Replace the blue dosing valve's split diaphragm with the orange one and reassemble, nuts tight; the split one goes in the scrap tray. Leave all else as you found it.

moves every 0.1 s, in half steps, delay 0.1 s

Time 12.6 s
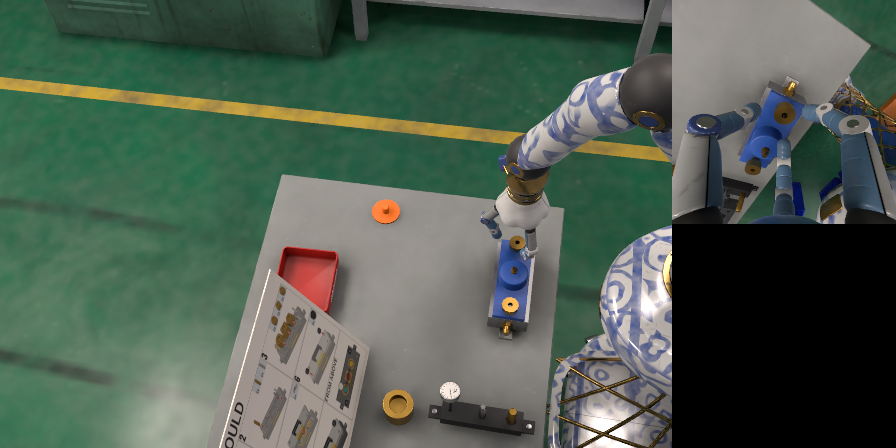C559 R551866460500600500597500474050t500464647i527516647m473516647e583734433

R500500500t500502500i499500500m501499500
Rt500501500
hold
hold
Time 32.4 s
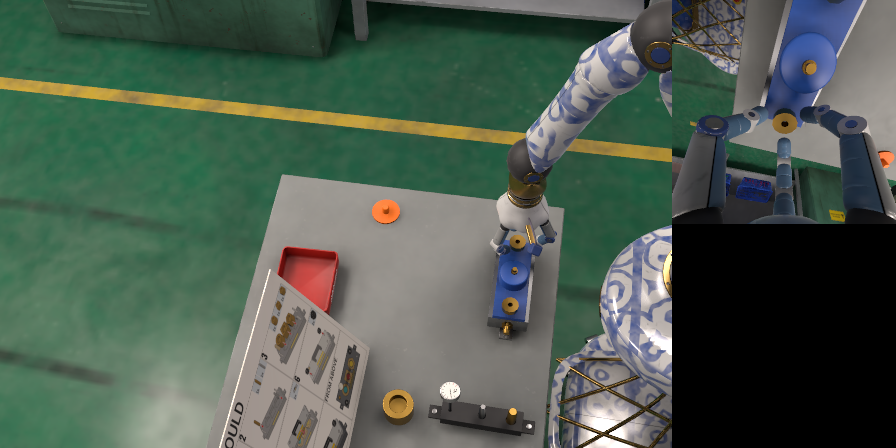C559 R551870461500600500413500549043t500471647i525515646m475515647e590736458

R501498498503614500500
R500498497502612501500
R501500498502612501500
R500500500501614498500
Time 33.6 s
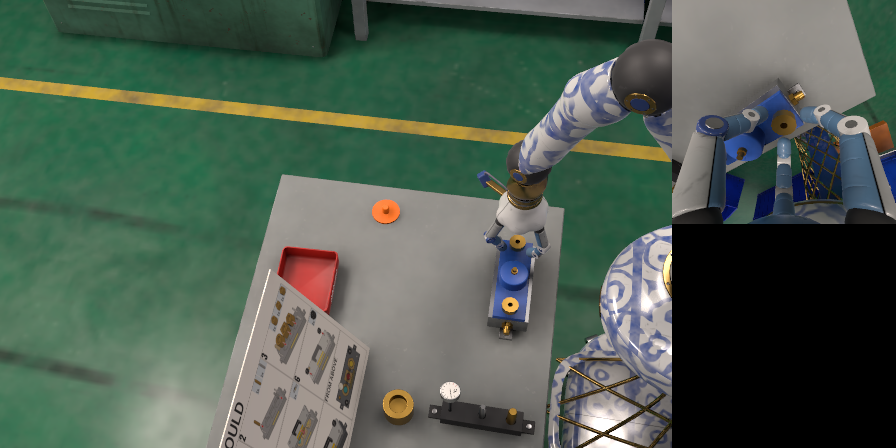C559 R551871460500600499599500514043t500471647i525515646m475515647e581736440

R500506500502548501500
R500506500500524500500
R500502500500508500500
hold
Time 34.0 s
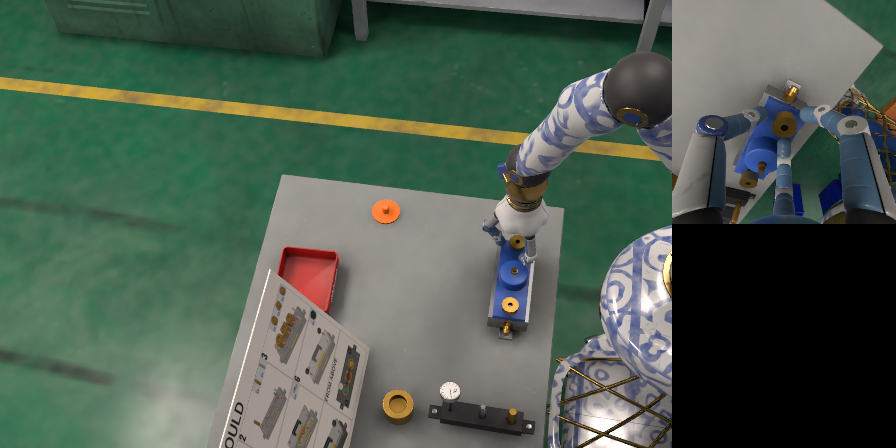C559 R551872460500600500597500474043t500471647i525515646m475515647e579737437

hold
hold
Rt500503500i499499500m503498500
Rt500505500i497498500m505497500
Rt500505500
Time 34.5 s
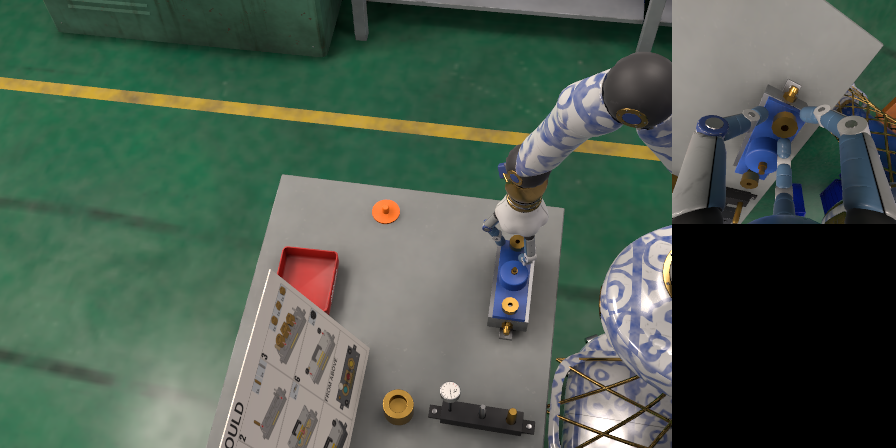C559 R551872460500600500597500474042t500471647i525515646m475515647e579737437

Rt500505500i497498501m505497500
Rt500505500i497498501m505497500
Rt500505500i496497500m505497500
Rt500505500i495497500m505497500
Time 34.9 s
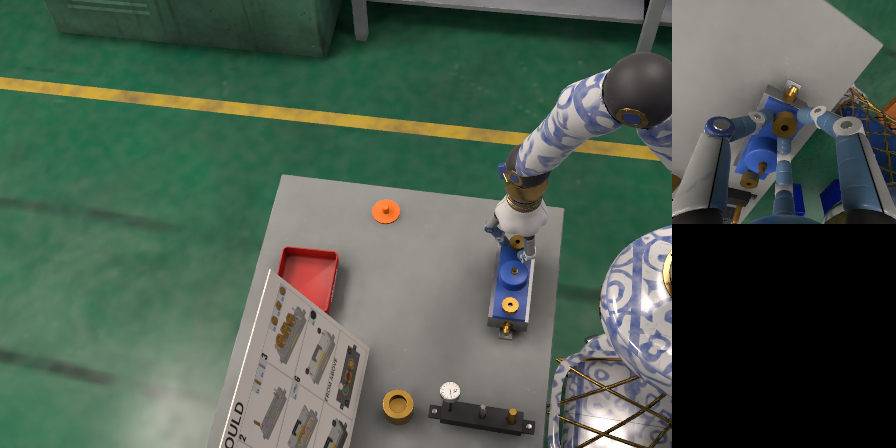C559 R551872460500600500597500474030t500478647i522513647m481511647e579737437

R500500500t500500499i497498500m505497500
Rt500504498i496497498m504498498
Rt500507497i492495496m508495496
Rt500509496i489494494m510494494
Rt500507497i492495496m508495496
R500500500500496500500
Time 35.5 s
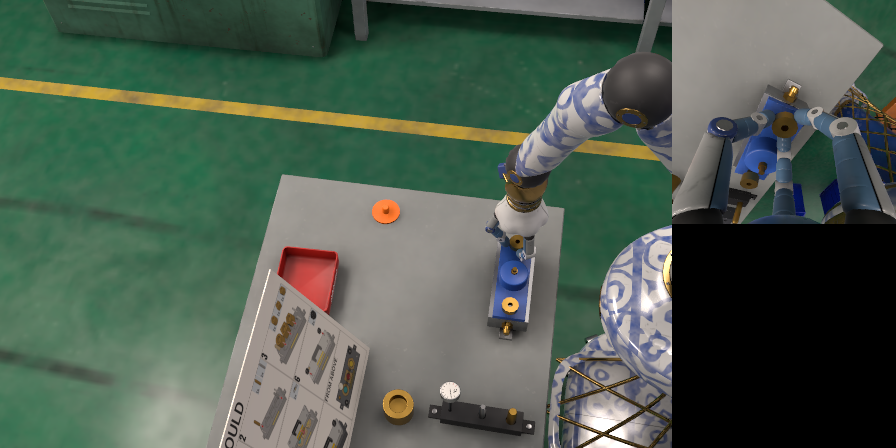C559 R551872460500600500597500474025t500480647i519511647m484509647e579737437

R500500500500478500500
R500500500500454500500
R500500500500426500500
R503500500498402499500
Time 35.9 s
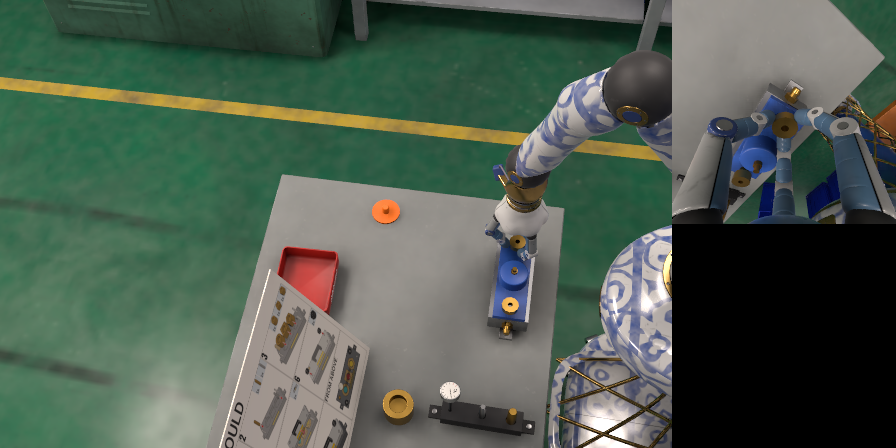C559 R551872460500600500600500491025t500480646i519511647m484509647e579737438

R503500500498392499500t500508498i491493496m510494495
R502500501497390500500t500509497i490493495m511494494e519498537
R502498501497392500500i489493495
R502500501499392502500t500509496m511493494
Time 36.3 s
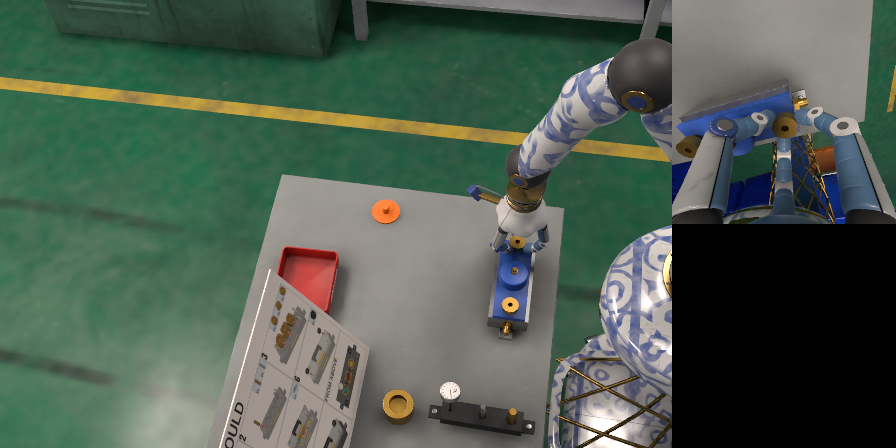C559 R551872460500600500579500561024t500480647i519511647m484509647e582736444

R502500501499392502500
R500500503497390500500
R500500503498390499500
R500500503500390500500
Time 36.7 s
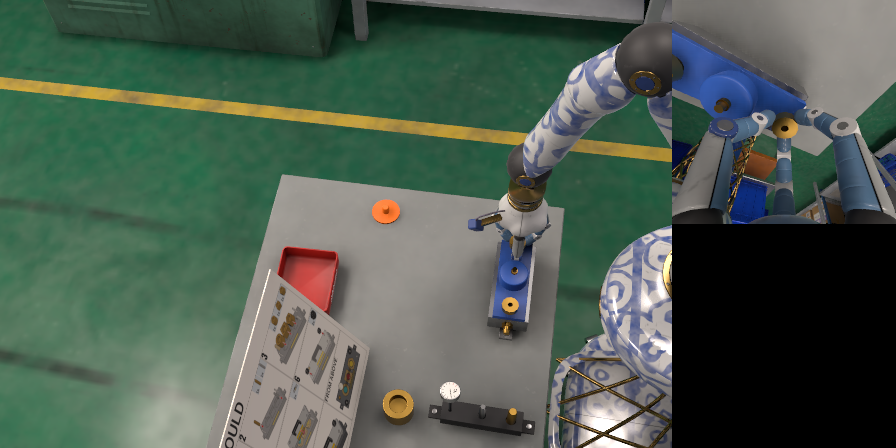C559 R551872460500600500511500599024t500480647i519511646m484509647e585736450

R500500503499392502500e517504536
R499500502497392500500
R499500502498392499500
R499500502500390500500
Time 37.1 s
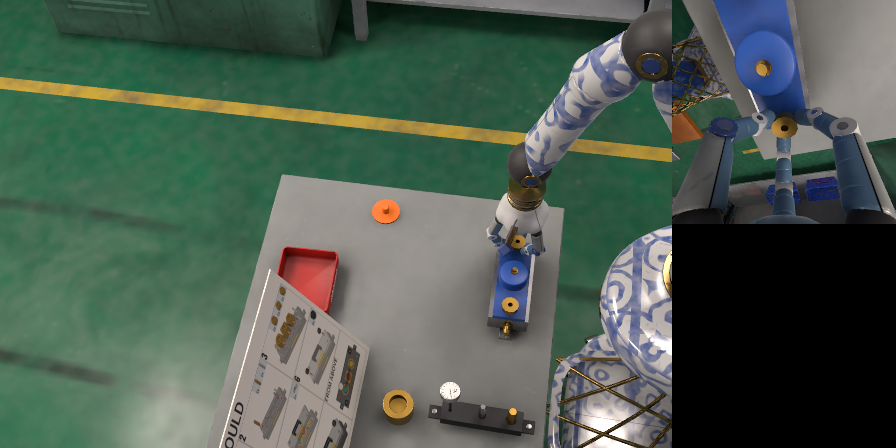C559 R551872461500600500436500577024t500480647i519511646m484509647e588737456

R499500502499390502500
R497500500497390500500e519512540
R498500499498390499500
R498500499500392500500
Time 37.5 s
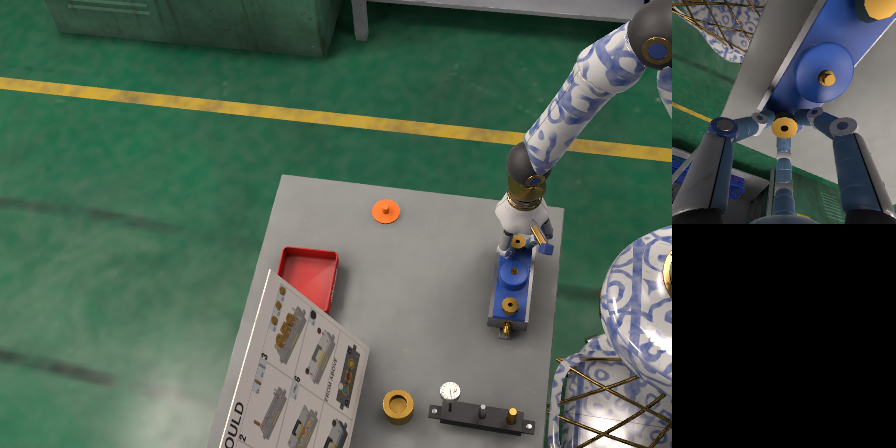C559 R551872461500600500400500507024t500480647i519511646m484509647e591739463

R498500499499392502500
R498500499497390500500i491492495m511495494e520518541
R498500499500390500500
R498500499500390500500
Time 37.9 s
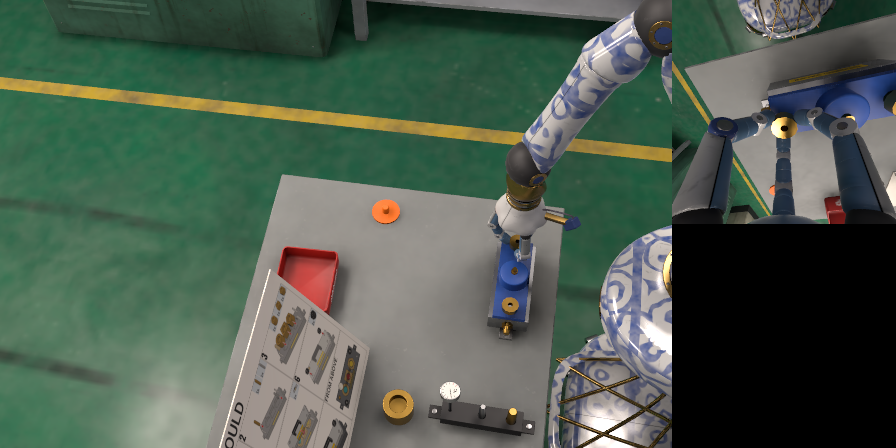C559 R551872461500600500425500433024t500480647i519511646m484509646e595741470

R500500497500390500500e519520540
R500498497497392500500
R501500498497392500500
R501500498499390502500
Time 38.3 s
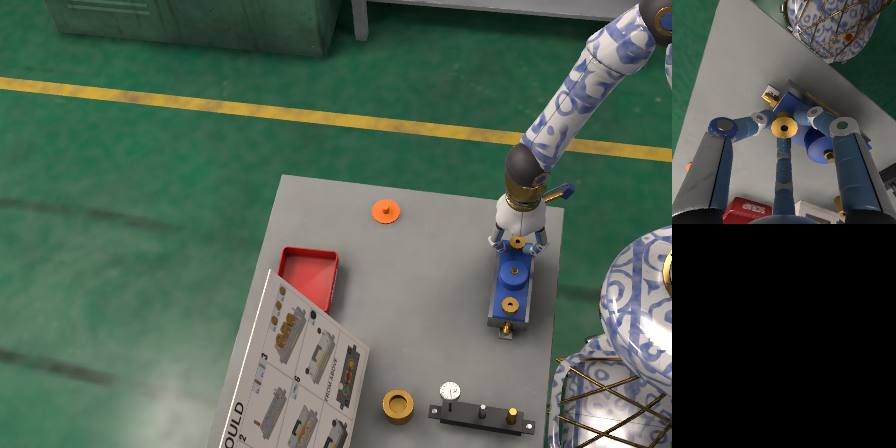C559 R551872461500600500496500400024t500480647i519510646m484509646e599746478

R503498497500390500500
R503498497500390500500e518526531
R501500498499390502500
R501500498499390502500
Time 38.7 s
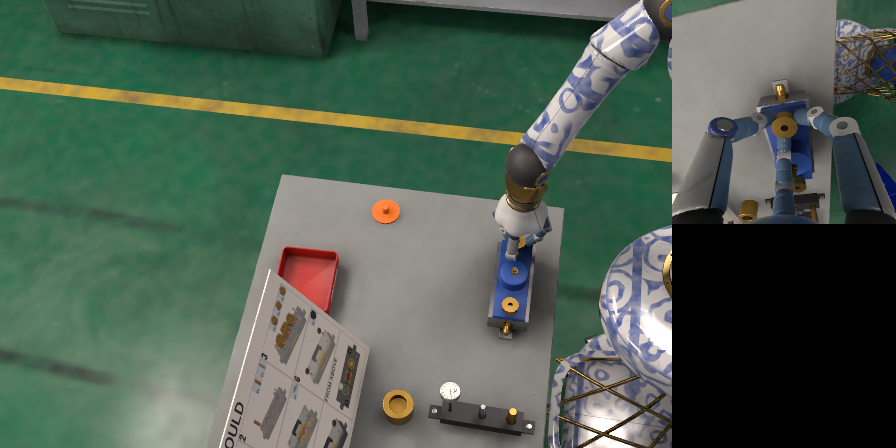C559 R551872460500600500569500428024t500480647i519510646m484509646e602750484

R501500498500390500500
R503498500500394500500m510493495e515526526
R503498500498410499500
R503500500498432499500
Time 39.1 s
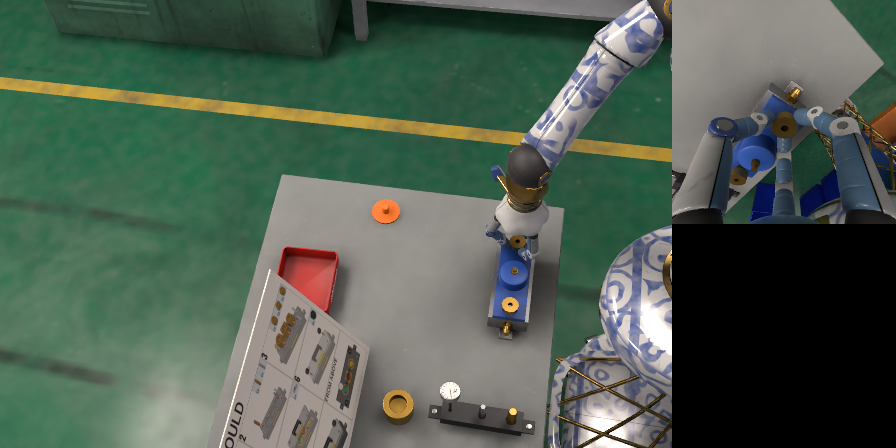C559 R551872460500600500600500499024t500480647i519510647m484509646e605756490

R501500498500462500500
hold
hold
Rt500507497i492495496m508495496
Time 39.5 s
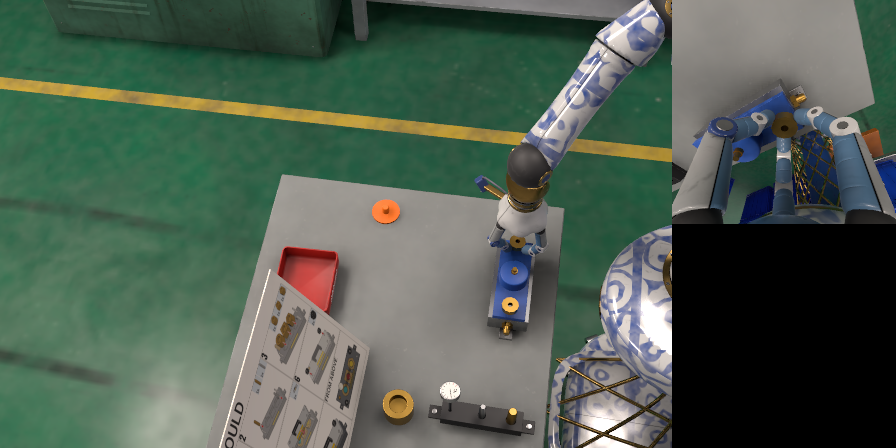C559 R552872460500600500595500531024t500480647i519510646m484509646e606758492

R500498500t500502499i497498499m503498499
R500498500500502500500t500499500i501500500m499500500
R500498500500506500500t500499500i501501500m499501500
R500496500500518500500t500498500i502501500m498501500
R500492500500534500500t500498500i502501500
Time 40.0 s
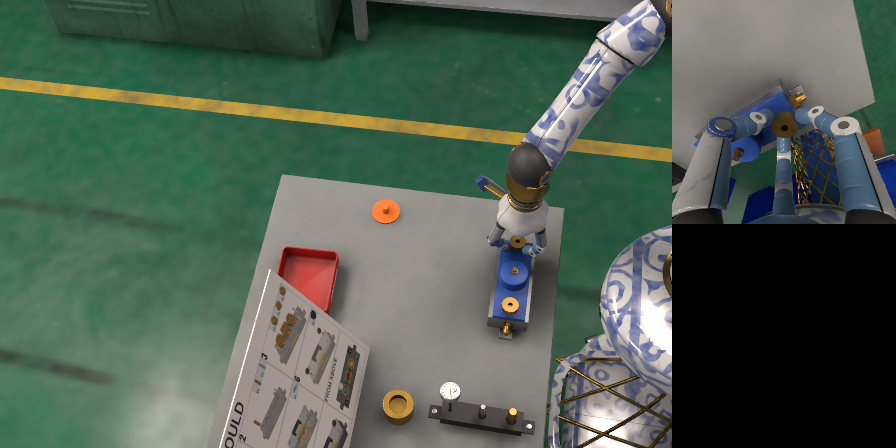C559 R552872460500600500596500529028t500478647i521511647m483510647e606757492

R500492500500560500500t500495500i504503500m494503500
R500494500500584500500t500493500i505503500m493504500e494482482
R498496499500600500500t500495500i503502500
R498498499500610500500
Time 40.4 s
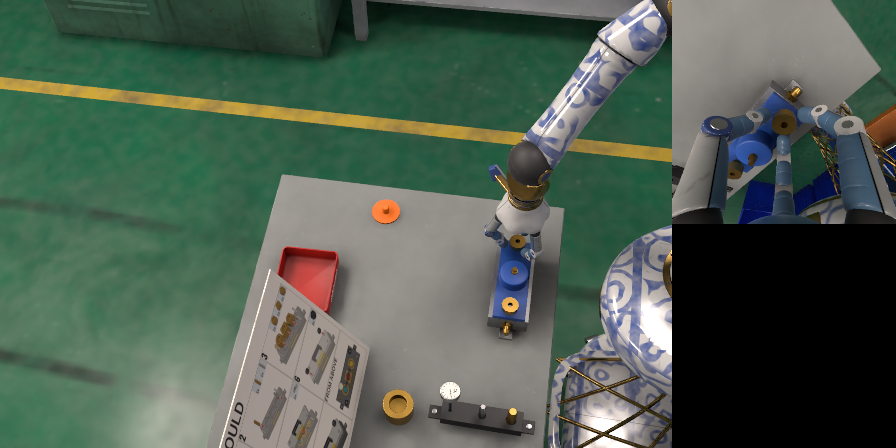C559 R552870460500600500599500488037t500473647i524514647m478512647e606754489

R497498500501614498500m498501500
R499498502501614498500e485476471
R499500502500614500500m498501500
R499500502500614500500
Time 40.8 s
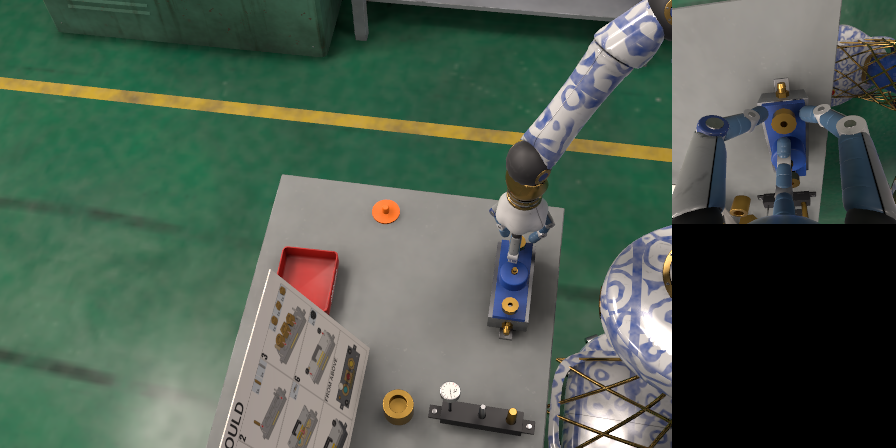C559 R551870460500600500559500419042t500471647i526514647m475514647e603748482

R499498502501612498500
R499498502501614498500
R500500503501614498500e483480467
R500500503502614501500
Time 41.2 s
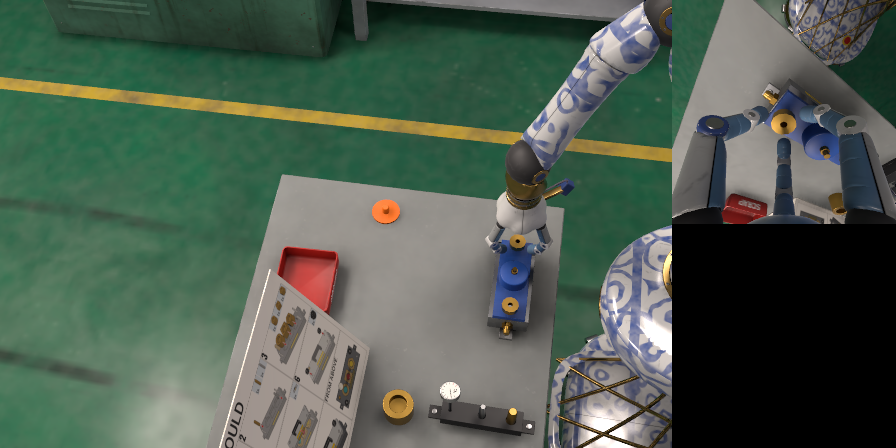C559 R551870460500600500480500402043t500471647i526514647m474515647e599743475

R500500503502614501500
R502498501501612498500
R502498501501612498500e485488471
R502500501500614500500
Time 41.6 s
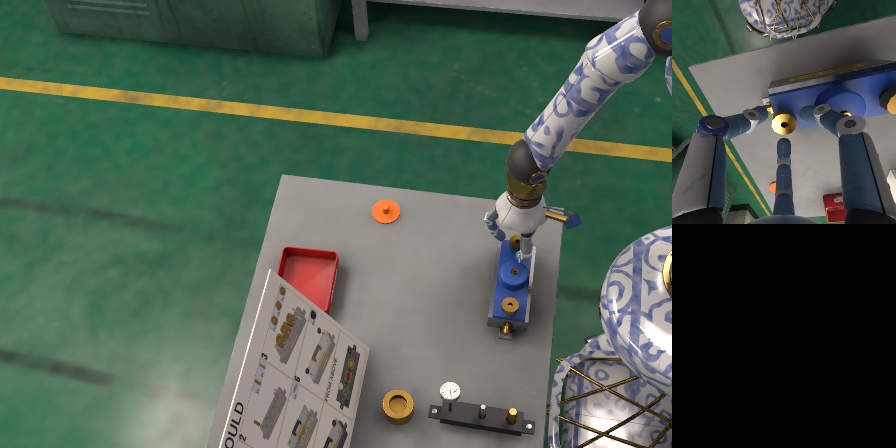C559 R551870461500600500414500449043t500471647i526514647m474515647e595739467

R502500501500614500500
R500500500501614498500
R501500498501614498500
R503498500503612500500
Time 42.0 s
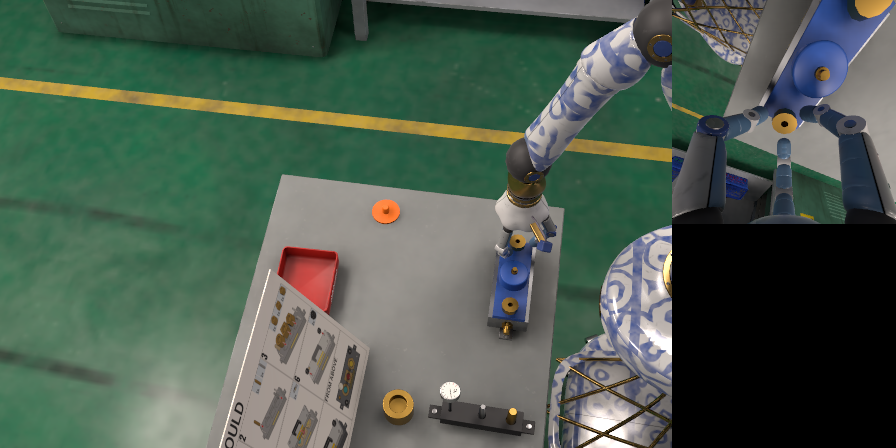C559 R551870461500600500405500530043t500471647i526514647m474515647e592737461

R503498500502612501500
R501500498502612501500
R501500498501614498500
R501500498501614498500e488498474
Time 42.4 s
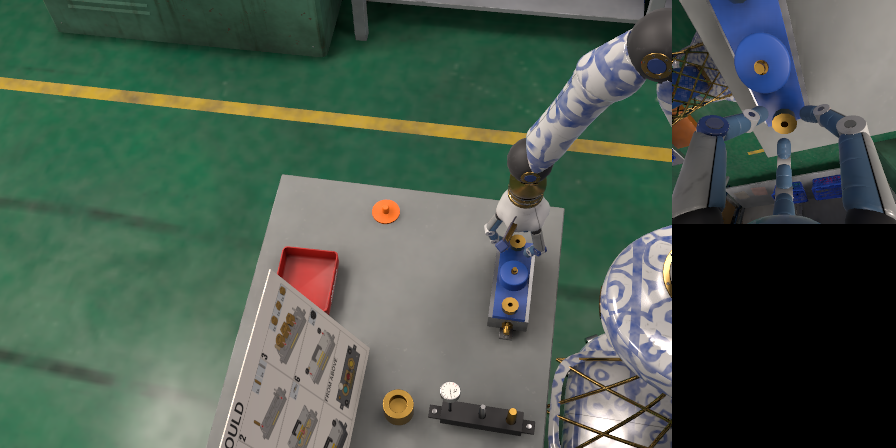C559 R551870461500600500458500591043t500471647i526514647m474515647e588735453

R500500497503612500500
R500500497502612501500
R500498497502614501500
R500500500501614498500
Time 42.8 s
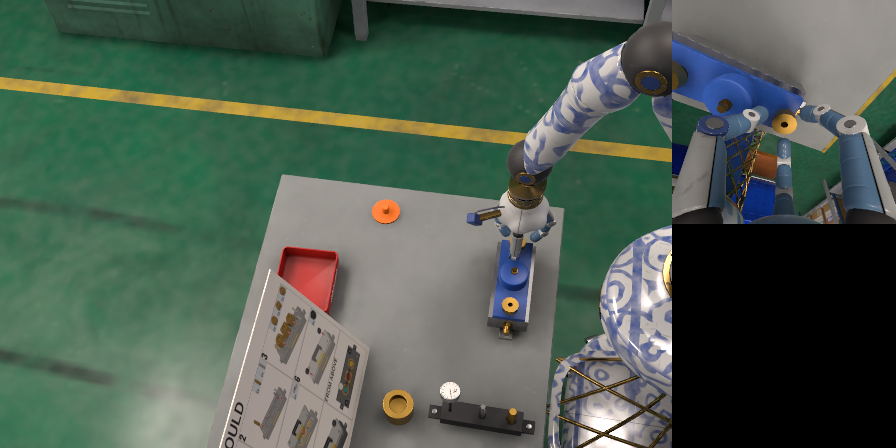C559 R551870460500600500539500592043t500471647i526514647m474515647e586735447

R498502499501614498500
R498502499503612500500
R498502499503606500500e487502478
R498502499500596500500
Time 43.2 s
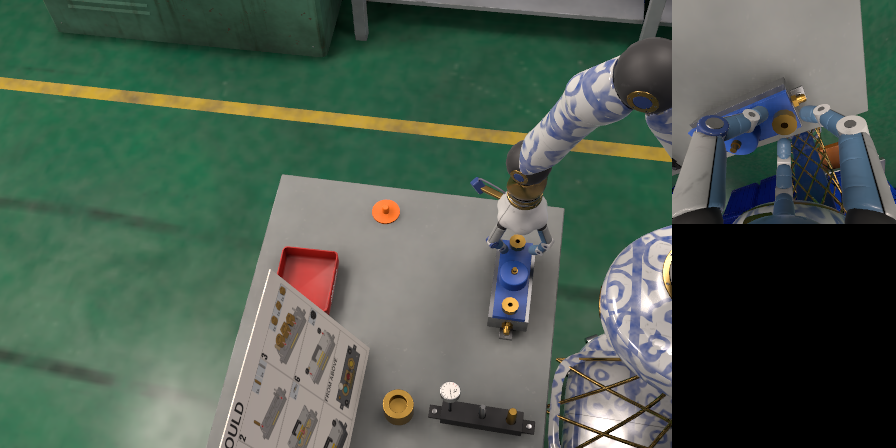C559 R551870460500600500595500533043t500471647i526514647m474515647e582735440

R499506502500574500500
R500508500501548498500
R498504499501524498500
hold
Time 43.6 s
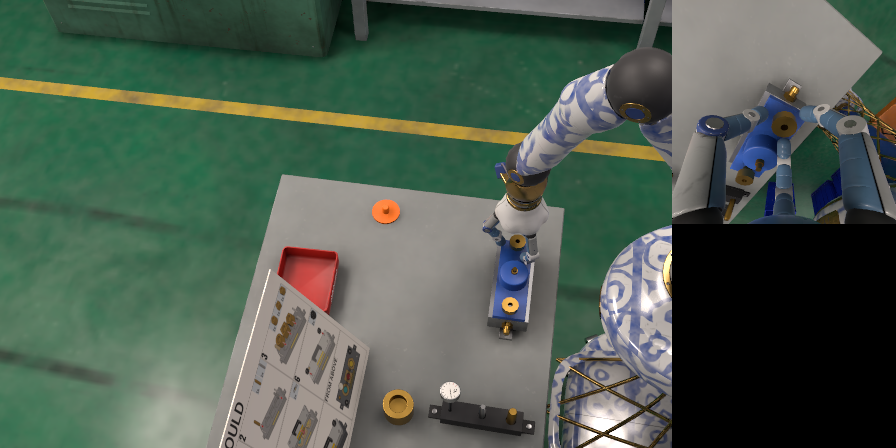C559 R551872460500600500597500478043t500471647i526514647m474515647e579736438

hold
hold
Rt500506500i495498500m504498500
hold
Rt500506500i495497500m504498500
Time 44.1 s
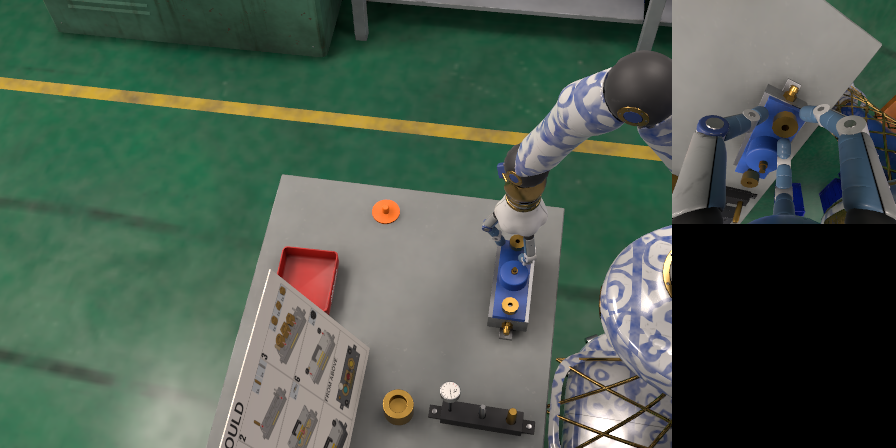C559 R551872460501600500597499474041t500472647i525514647m475515647e579736437

Rt500506500i495497500m504497500
Rt500506500i495497500m504497500
Rt500503500i499499500m504497500
Rt500500499m504498500
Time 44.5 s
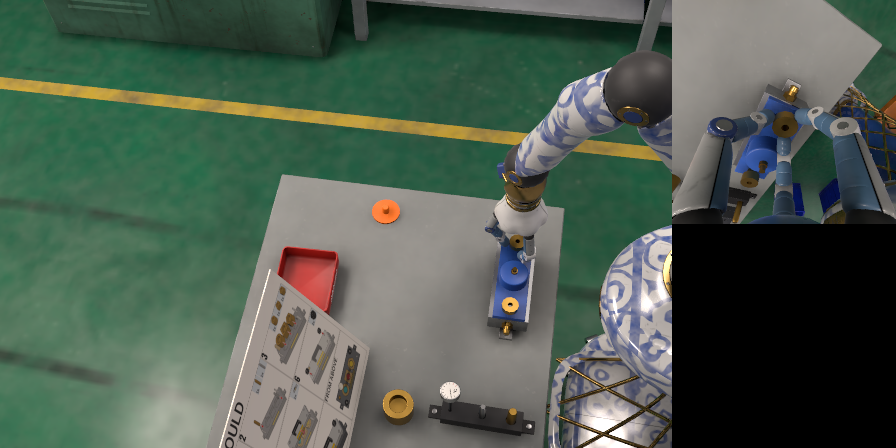C559 R551872460500600500597500475029t500479647i520511647m480512647e579736437

Rm505498500
Rm505498500
Rm502499500
Rt500505499i494497498m504498498
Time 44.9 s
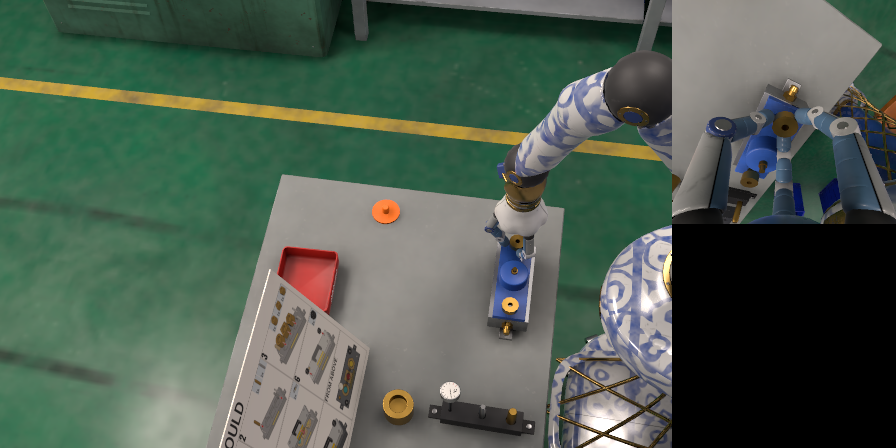C559 R551872460501600500597499475027t500478647i520511647m484509647e579736437

Rt500508497i489494495m507496495
R502500501500488500500m507496496
R502500501499468502500i491495496
R503500500499440502500i491494496m508496496
R503500500499412502500i493494497m508497497
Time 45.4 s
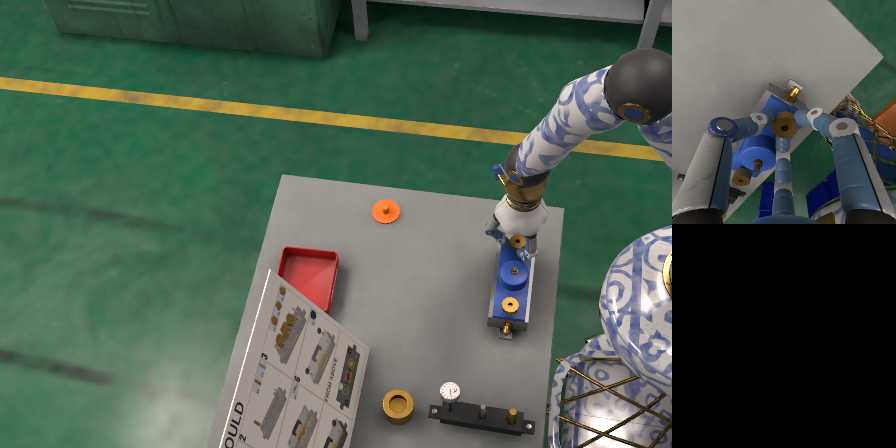C559 R551872460500600500600500490024t500480646i518511647m484508646e579736438

R503500500500396500500i492494496m509498496
R502500501500392500500t500507497i491493496m510497496
R502500501497390500500t500508496i490492495m511497495
R502498501497390500500t500509497m512496495
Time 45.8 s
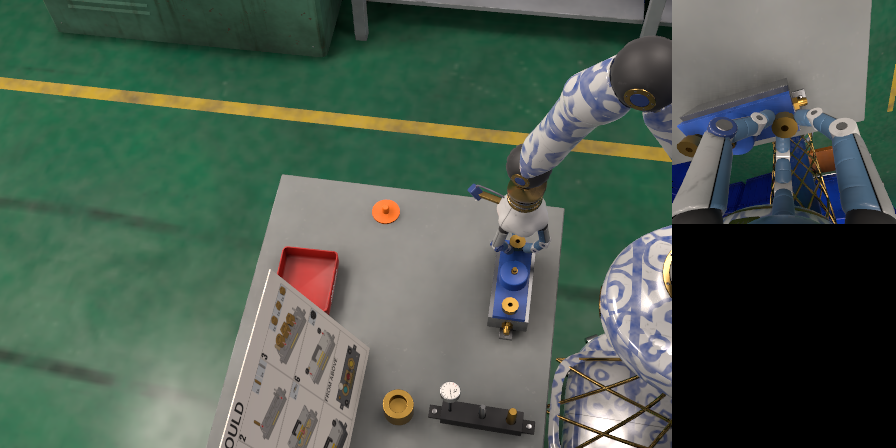C559 R551872460500600500579500561024t500480646i518511647m484508646e582736443

R502498501497392500500
R500500503499392502500m512497495e515502534
R500500503499390502500
R500498503500390500500
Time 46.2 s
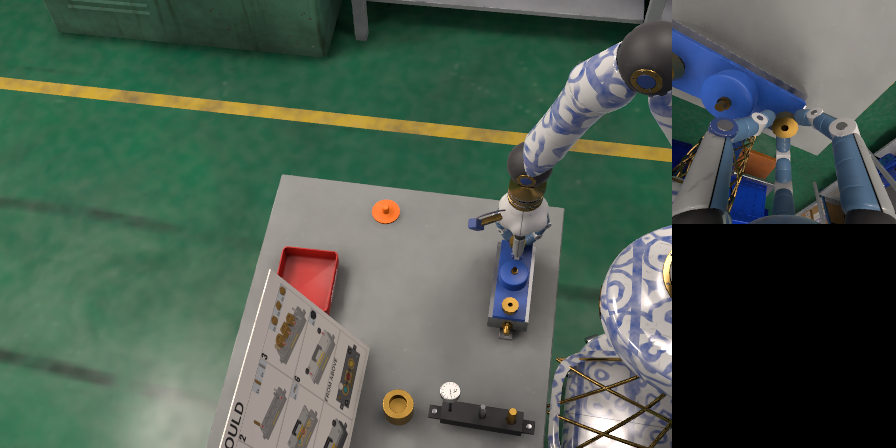C559 R551872461500600500511500599023t500480647i518511647m484508646e585736449

R500500503498392499500
R499500502498392499500
R499498502497392500500e519506537
R499500502497390500500
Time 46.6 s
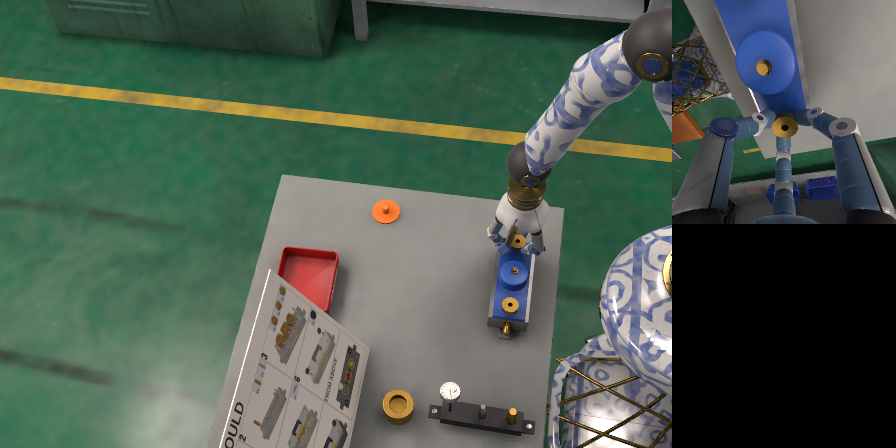C559 R551872461500600500436500577023t500480647i518511647m484508646e588736455

R499500502499390502500
R497498500499392502500
R497498500500392500500e519512537
R498500499500390500500
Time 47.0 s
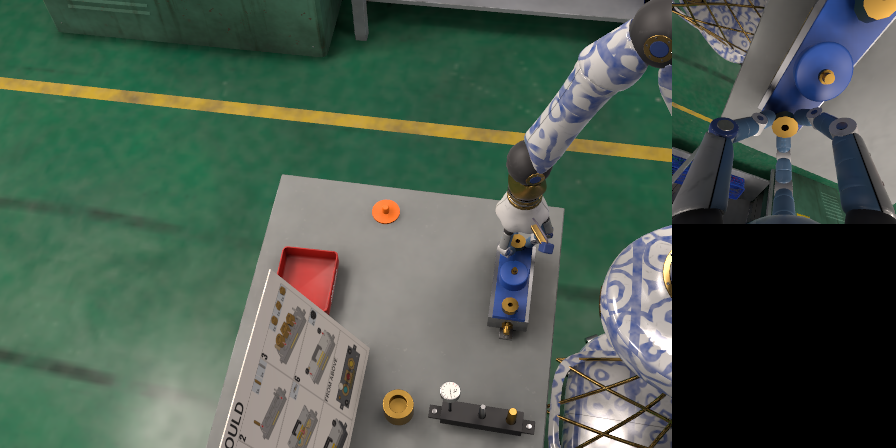C559 R551872461500600500400500508024t500480647i518511647m484508646e591738462

R498498499498390499500
R497498497498390499500
R498500496499392502500t500508496i490491495
R500498497499392502500
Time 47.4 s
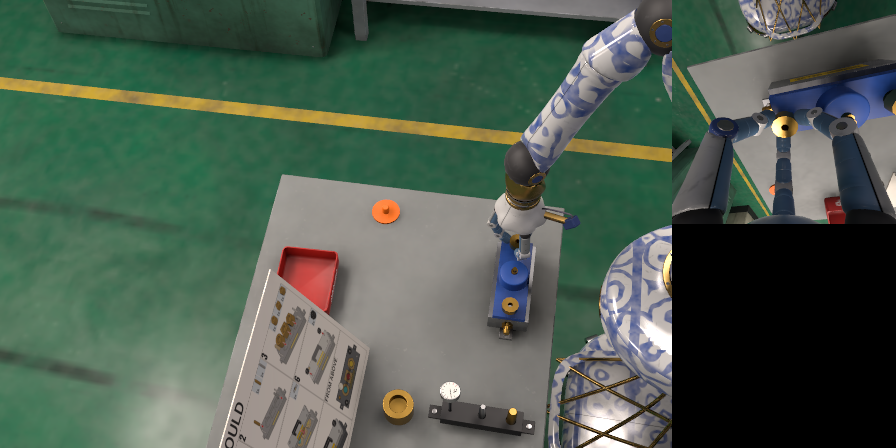C559 R551872461500600500425500433024t500480647i519511647m485508646e595741470

R500498497498390499500e520520538
R501498496498390499500
R503498497499390502500
R503498497499390502500e520522535
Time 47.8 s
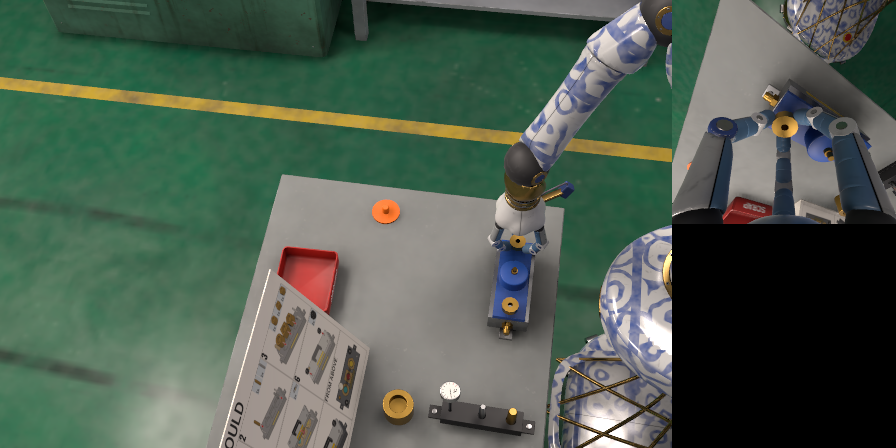C559 R551871461500600500496500400024t500480646i519510647m485508646e599745477

R503498497500390500500
R503500497500392500500
R504500498500392500500e518528531
R503500500498390499500
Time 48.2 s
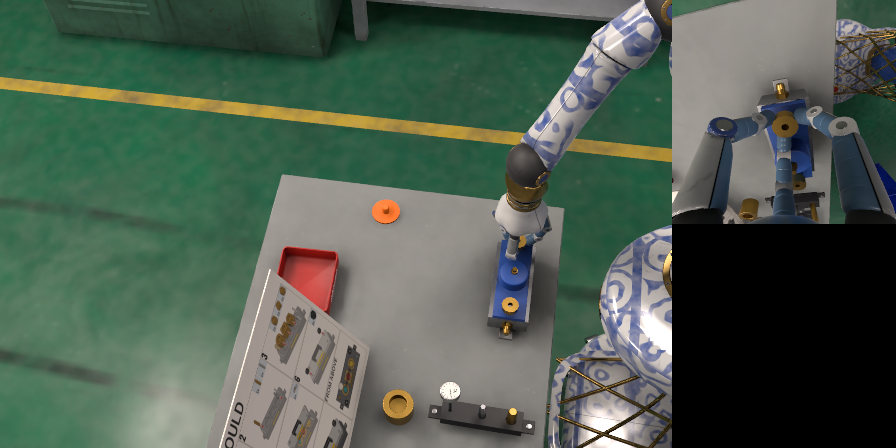C559 R551871460500600500569500428024t500480646i520510647m485509646e602749484

R503500500498390499500t500509496i488493494
R503498500499390502500
R503498500499402502500e516524524
R502500501500420500500
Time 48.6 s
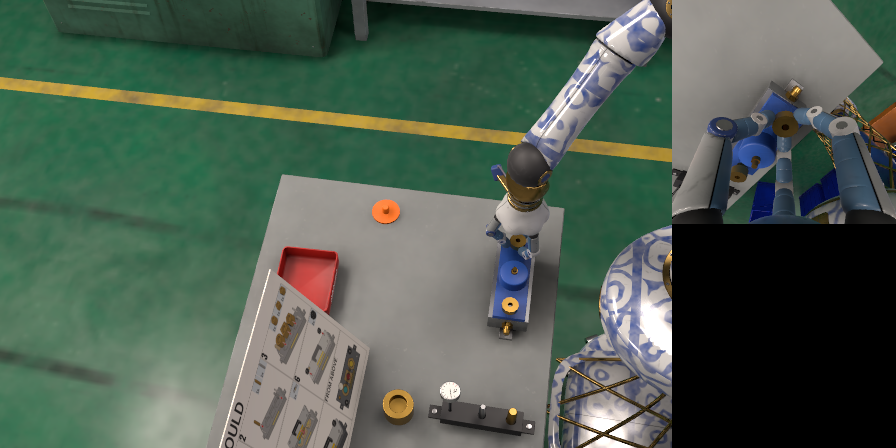C559 R552871460500600500600500499024t500480646i520510647m485509646e606755490

R500500500500448500500
R500500500500476500500
hold
hold
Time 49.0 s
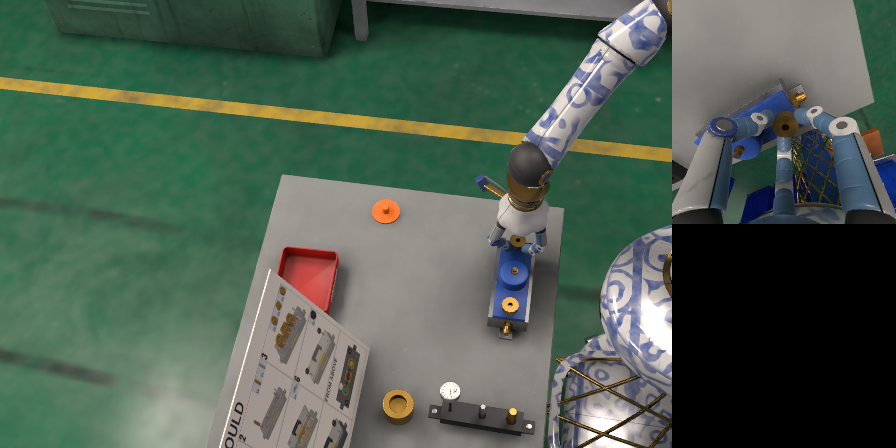C559 R552871460500600500595500531024t500480646i520510647m485509646e607758492

Ri487493494m509496495
R502496501
R502492501
R500484500
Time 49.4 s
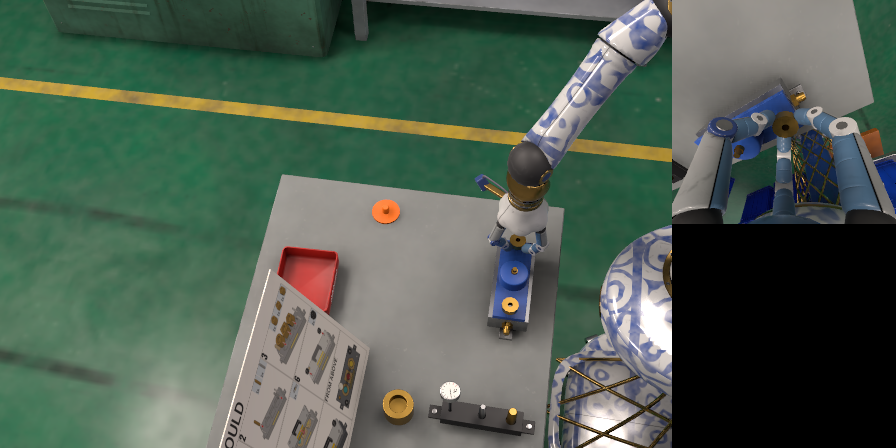C559 R552871460500600500595500530024t500480646i519511647m485509646e607758492

R500476500
R499468510500512500500
R497462521500534500500
R496468536500562500500e524480487
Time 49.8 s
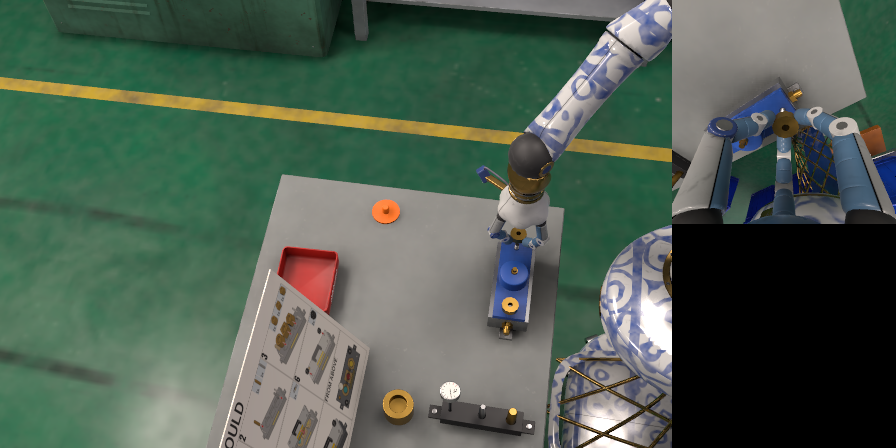C559 R552865462500600500597500524024t500480646i519511647m485509646e610755491

R494480547500588500500
R494490553501602498500
R493496554501608498500
R491506553500610500500
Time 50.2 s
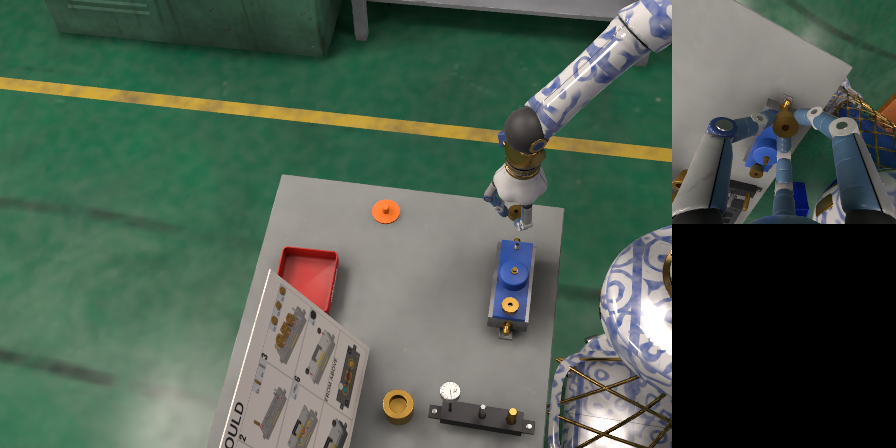C559 R550861472500600500592500461024t500480646i519511647m485509646e614750488

R492518549500608500500e484496494
R495532540501608498500e474502496
R498542527503608500500e464504493
R498548514503608500500
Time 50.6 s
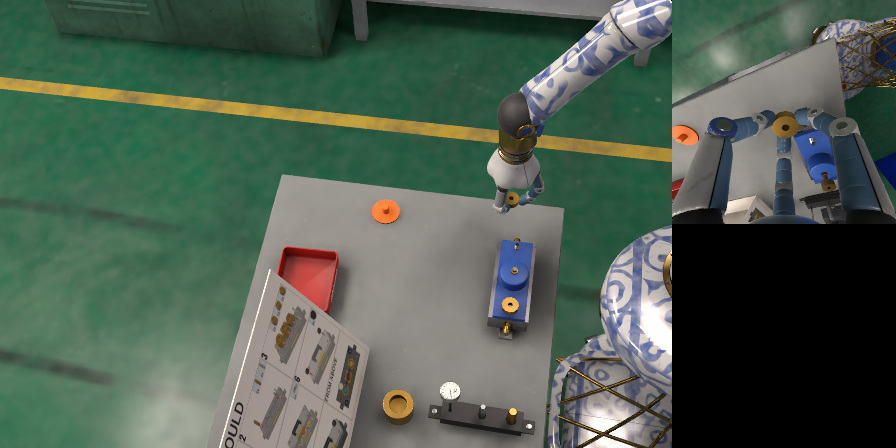C559 R549867481500600499536499407024t500480646i519511647m485509646e610749486

R500552506503608500500
R502552501503610500500
R501550498503610500500
R501542498500596500500
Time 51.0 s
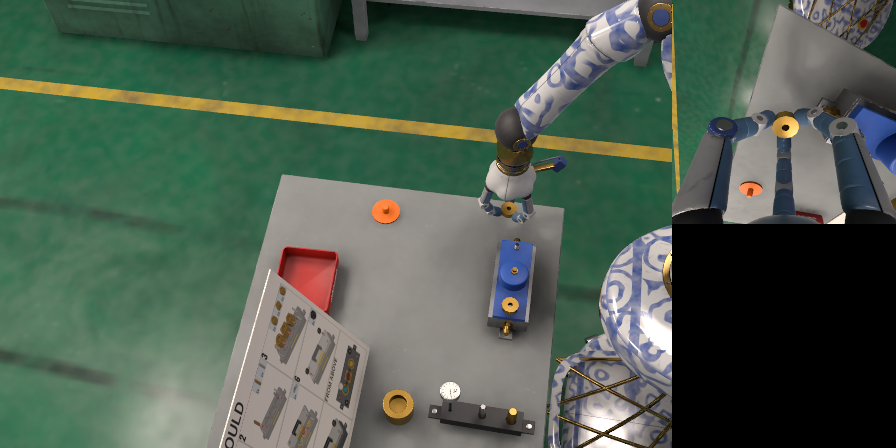C559 R549878482500600500458500409024t500480646i519511647m485509646e600750483

R500532500500576500500
R502522501500548500500
R501514498501522498500
R500508500
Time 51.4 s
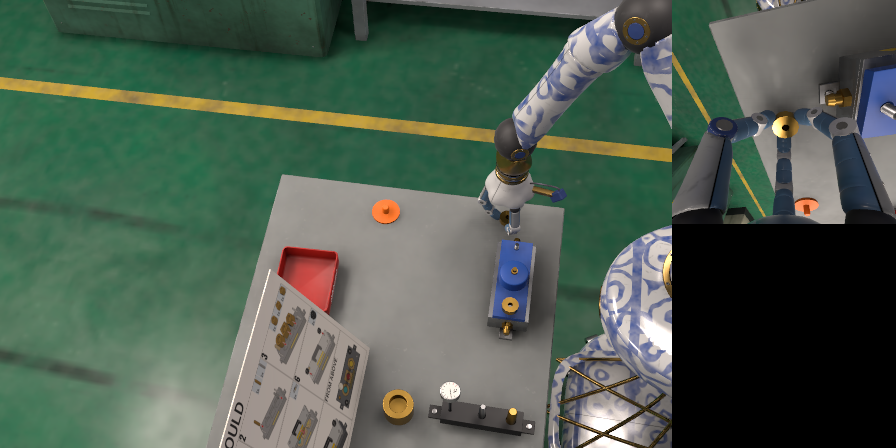C559 R549885482500600500421500439024t500480646i519511647m485509646e592752481

R500504500
hold
hold
Rt500504498i493496497m505498498
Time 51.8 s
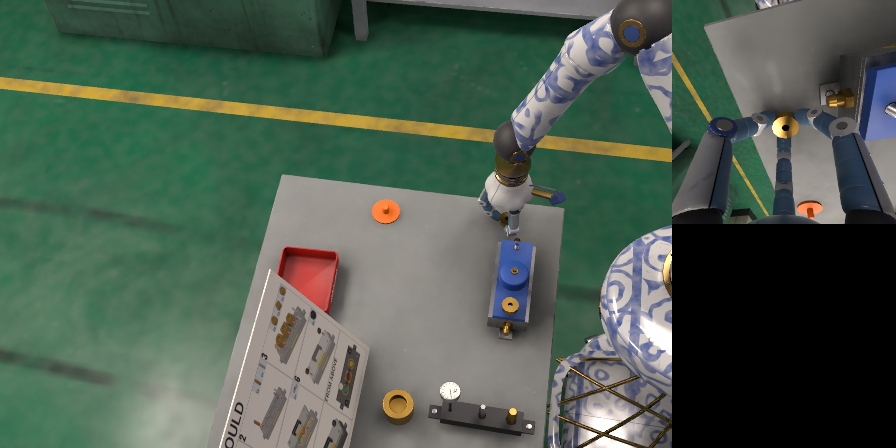C559 R549885482501600500420500440023t500480646i519511647m485509646e590753480

Rt500499500i500499500m501500500
Ri501500500m499500500
Rt500499500i501501500m499501500
R500496500t500498500i502501500m498501500
